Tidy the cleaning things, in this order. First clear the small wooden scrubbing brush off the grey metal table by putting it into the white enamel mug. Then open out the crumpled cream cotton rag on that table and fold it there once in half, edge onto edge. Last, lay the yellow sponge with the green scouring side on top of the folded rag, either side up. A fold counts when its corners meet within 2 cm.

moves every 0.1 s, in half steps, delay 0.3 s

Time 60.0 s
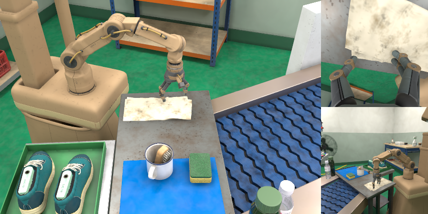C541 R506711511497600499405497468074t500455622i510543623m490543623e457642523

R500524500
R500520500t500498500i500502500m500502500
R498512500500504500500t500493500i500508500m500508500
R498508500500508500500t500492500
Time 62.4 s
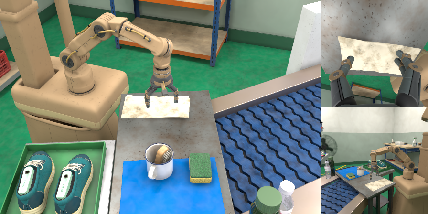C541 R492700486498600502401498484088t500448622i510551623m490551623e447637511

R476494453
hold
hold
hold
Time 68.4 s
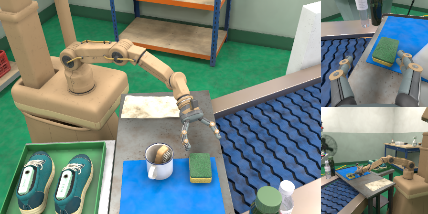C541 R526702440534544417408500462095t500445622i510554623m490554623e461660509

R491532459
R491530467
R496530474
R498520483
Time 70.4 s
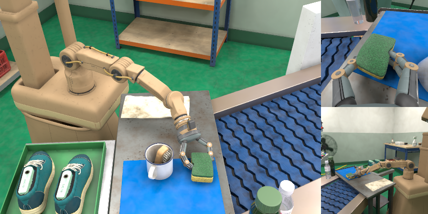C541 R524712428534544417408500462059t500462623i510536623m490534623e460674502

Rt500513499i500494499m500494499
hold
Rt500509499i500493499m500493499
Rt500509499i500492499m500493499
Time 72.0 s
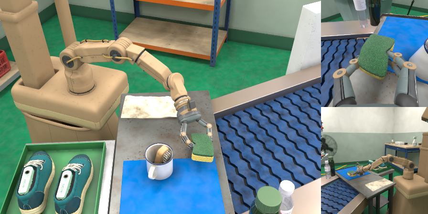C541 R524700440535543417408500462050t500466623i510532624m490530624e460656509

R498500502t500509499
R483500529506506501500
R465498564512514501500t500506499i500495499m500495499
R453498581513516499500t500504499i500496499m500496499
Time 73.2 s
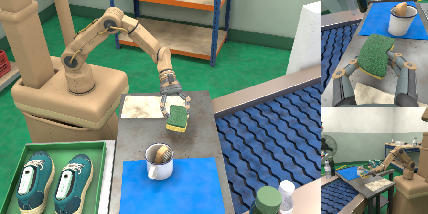C541 R504700477521551416402504478051t500466622i510532623m490530624e452636528

R450506583491492502500t500505499i500496499m500496499
R459518571491492502500t500503500
R469534552493494503500i500497500m500497500
R480544534t500502500i500497500m500497500
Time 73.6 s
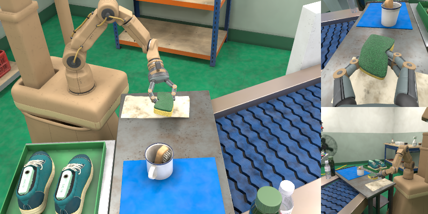C541 R493700496523546414403502475047t500468622i510530623m490528623e448632539

R488546518
R494538507t500504499
R498526502t500507499i500494499m500494499
R500512500t500509499i500493499m500493499
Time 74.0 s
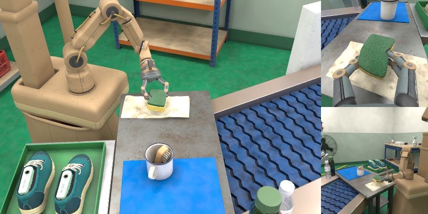C541 R488708505525543413404500472051t500466622i510531623m490530624e451637546

R500504498
Rt500507499i500494499
Rt500505500i500496500m500495499
Rt500504500m500496499
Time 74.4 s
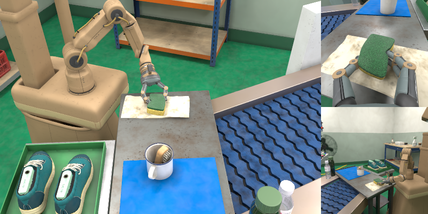C541 R488712505525543413404500472048t500468622i510530623m490529624e453639547

Rt500500501i500500501m500501500
Rt500492501i500509501m500511501
Rt500485500i500516500m500518500
Rt500485499i500515499m500517499
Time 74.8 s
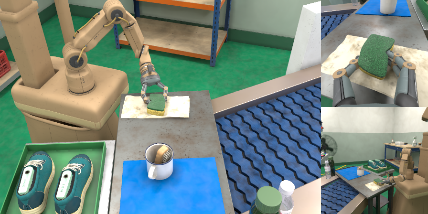C541 R488712505525543413404500472050t500466622i510532624m490530623e453639547

Rt500488498i500512498m500512498
Rt500495499i500506499m500506499
Rt500499500i500502500m500502500
hold
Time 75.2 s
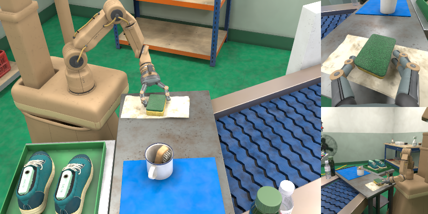C541 R488712505525543413404500472084t500450622i510548624m490548623e453639547

Ri500499500
R500498498
R499482504
R496460509
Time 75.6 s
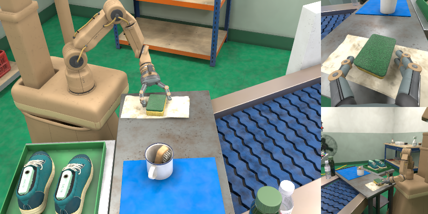C541 R488712505525543413404500472087t500449622i510550623m490550623e453639547

R495448513
R496444519
R494442527
R490440533
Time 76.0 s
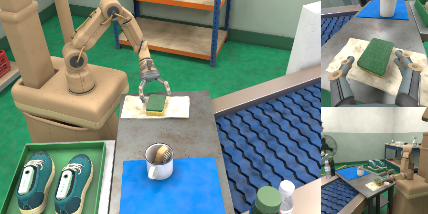C541 R487705507525544414404500472087t500449622i510550623m490550623e448634546

R488438536
R487440538
R492460525
R498486508
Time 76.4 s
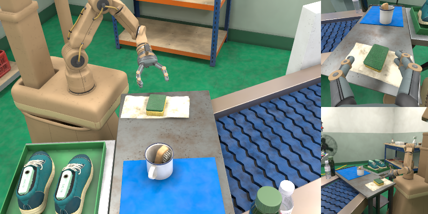C541 R485691515525544414404500472087t500449622i510550623m490550623e438628547

R500498498
hold
hold
hold
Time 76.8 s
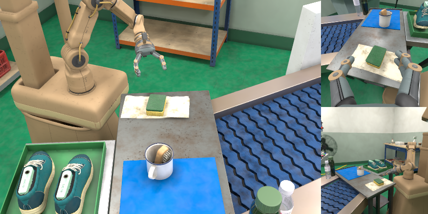C541 R484686519525544414404500472087t500449622i510550623m490550623e435626547

hold
hold
hold
hold
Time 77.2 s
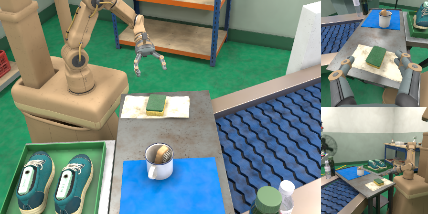C541 R484686518525544413404500472087t500449622i510550623m490550623e435626547

hold
hold
hold
hold
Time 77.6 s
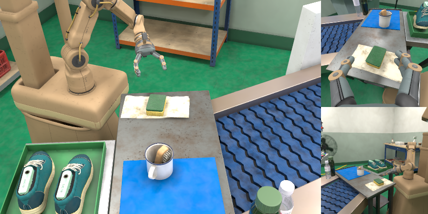C541 R484686518525544413404500472087t500449622i510550623m490550623e435626547

hold
hold
hold
hold
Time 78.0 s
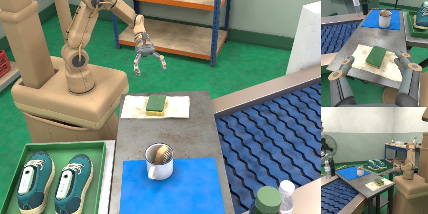C541 R484686518525544413404500472087t500449622i510550623m490550623e435626547

hold
hold
hold
hold
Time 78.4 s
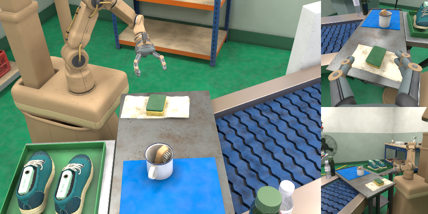C541 R484686518525544413404500472087t500449622i510550623m490550623e435626547

done
